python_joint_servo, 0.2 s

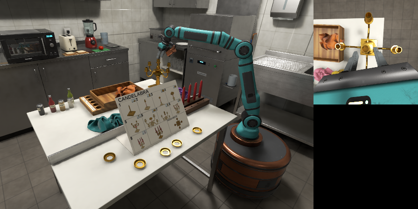R joints -22 14 71 -9 73 -158, 832 272 290, 40 1 -92, 2 -100 0, 46. Base. Camera -72 1541 663, 52 -71 -47, -80 -60 2
arm.servo_j([-0.378, 0.245, 1.238, -0.149, 1.269, -2.764])
arm.gripper.move(0.046)
base.move(0.000, 0.000, 0.000)

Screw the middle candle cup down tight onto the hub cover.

arm.servo_j([-0.343, 0.406, 0.965, -0.031, 1.678, -2.820])
